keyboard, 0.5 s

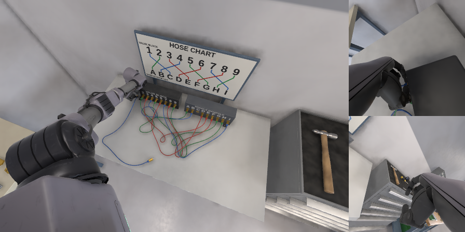R 370 600 -206, 49 87 11, 65 -44 62, 12, tips 16 27 109, 23 66 110, 5 44 74, -11 40 66, -27 37 59. L -262 852 594, 42 91 -8, 91 -42 1, 0, tips 13 -36 108, 21 -54 110, 5 -45 63, -12 -43 56, -28 -40 51. Base. Head 59 62. Camera 895, 0 88 47, 100 0 0

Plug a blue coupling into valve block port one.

L> d5 r3 w9 thumb 2 -6 -4 index 0 6 -7
